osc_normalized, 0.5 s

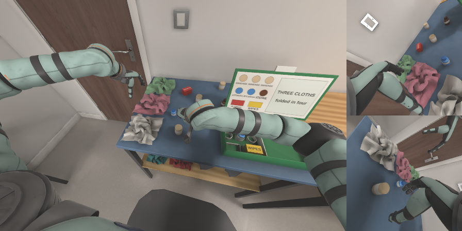R 454 52 939, 29 -20 -94, 59 81 1, 62, tips 13 2 105, 18 77 106, 3 77 106. L 520 301 1021, 0 0 -100, -98 18 0, 81, tips 13 10 103, 18 -89 104, 3 -90 105. Base. Head 14 43. Camera 143 22 1354, 61 18 -77, 24 -97 -3

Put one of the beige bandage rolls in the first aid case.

[0.024, 0.262, -0.344, -0.039, -0.020, 0.084, -0.58, 0.000, 0.000, 0.000, 0.000, 0.000, 0.000, 0.000, 0.000, 0.000, 0.000, 0.000, 0.000, 0.000, 0.000, 0.000, -1.00, 0.000, 0.000, 0.000, 0.000, 0.000, 0.000, 0.000, 0.000, 0.000, 0.000, 0.000, 0.000, 0.000, 0.000]
